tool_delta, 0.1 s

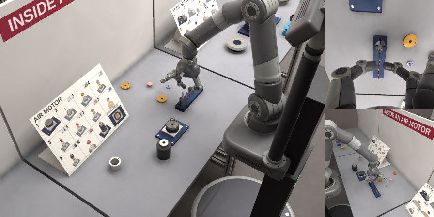R 129 1215 1338, 0 100 0, -83 0 56, 14, tips 0 -20 158, 30 124 157, 0 17 160, -30 124 157. Base. Camera 1311, 1 71 70, 100 -1 0

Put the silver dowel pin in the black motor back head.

R500500503500500500499t500500500i500500500m500500500r500500500 B500500500
